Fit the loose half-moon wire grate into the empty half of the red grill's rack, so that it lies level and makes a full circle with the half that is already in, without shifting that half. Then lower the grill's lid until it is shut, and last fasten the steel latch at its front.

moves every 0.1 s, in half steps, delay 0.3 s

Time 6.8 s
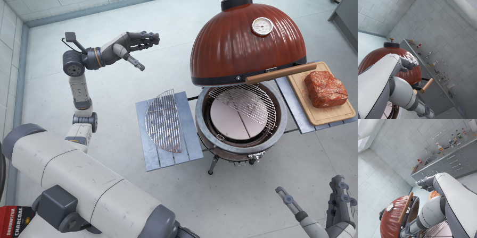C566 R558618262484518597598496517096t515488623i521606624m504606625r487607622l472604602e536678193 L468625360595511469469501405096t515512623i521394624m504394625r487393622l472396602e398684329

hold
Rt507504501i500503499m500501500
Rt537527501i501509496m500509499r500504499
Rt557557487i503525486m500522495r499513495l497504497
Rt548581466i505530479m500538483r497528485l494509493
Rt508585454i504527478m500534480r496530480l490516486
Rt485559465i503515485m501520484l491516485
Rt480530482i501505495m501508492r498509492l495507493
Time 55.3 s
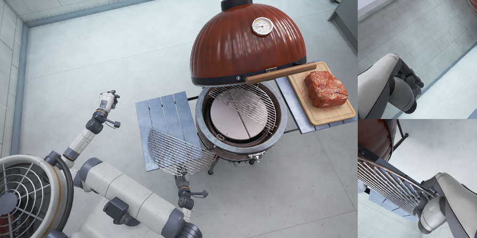C566 R484804311483494598499600506007t520542582i523566627m503562628r487562623l462622587e476763199 L399747393515575565484567427000t521456580i518454624m506456574r490460566l478462560e352730287

hold
hold
hold
R510490506e528508499
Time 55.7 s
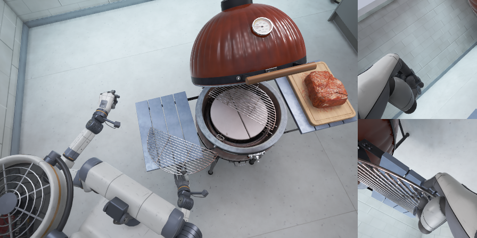C566 R484797311483494598499600506008t520542582i523566627m503563628r488563624l462622587e473762199 L399747393515575565484567427000t521456580i518454624m506456574r490460566l478462560e352730287

R523486513e542514503
R536482522505502503500e541516513
R543478526e534516521
R553474532505502503500e537520528
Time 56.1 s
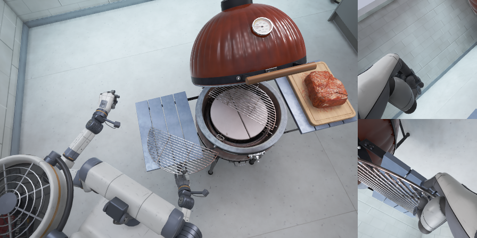C566 R485797311483494598499600506008t520542582i523566627m503563628r488563624l462622587e475763199 L399747393515575565484567427000t521456580i518454624m506456574r490460566l478462560e352730287

R562472537505502503500e544522536
R573468542505504503500e549522543
R578464545e554520551
R581464547505504503500e559516555
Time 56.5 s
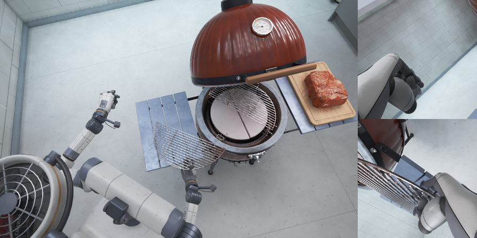C566 R496793318484493599499600507008t520542582i523566627m503563628r488563624l462622587e482767203 L399747393515575565484567427000t521456580i518454624m506456574r490460566l478462560e352730287

R581464547e560510556
R582464546503504502500e562504557
R583464548
R581468547503504502500
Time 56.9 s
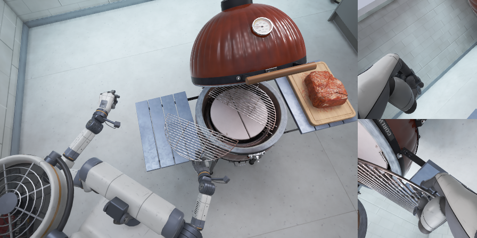C566 R513786328487493599498600507008t520542582i523566627m503563628r488563624l462622587e493771215 L399747393515575565484567427000t521456580i518454624m506456574r490460566l478462560e352730287

R583468548
R583470548503504502500
R583472548
R583474548504504500500e541474566
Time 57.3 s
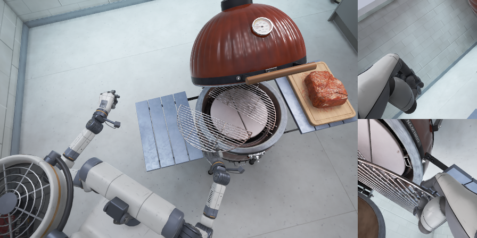C566 R531780338489494599498600506008t520542582i523566627m503563628r488563624l462622587e507771227 L399747393515575565484567427000t521456580i518454624m506456574r490460566l478462560e352730287

R581478547503504499500
R576480544503504502500
R569482541503504502500
R559484533
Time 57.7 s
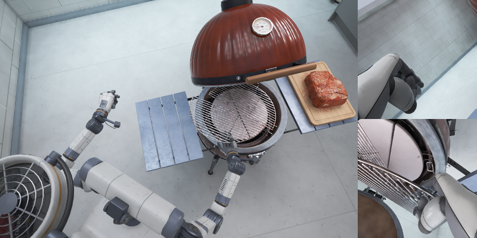C566 R550775349491494599499600506008t520542582i523566627m503563628r488563624l462622587e518766241 L399747393515575565484567427000t521456580i518454624m506456574r490460566l478462560e352730287

R549486527
R536488522503502502500
R527488517
R514492508
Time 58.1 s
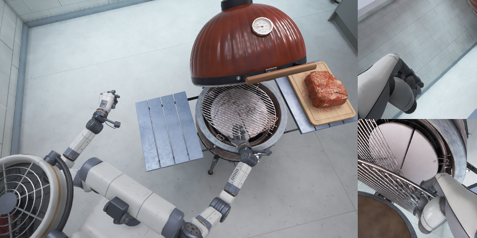C566 R564773357493495600499600505008t520542582i523566627m503563628r488563624l462622587e526759253 L399747393515575565484567427000t521456580i518454624m506456574r490460566l478462560e352730287

R503492502
hold
hold
hold
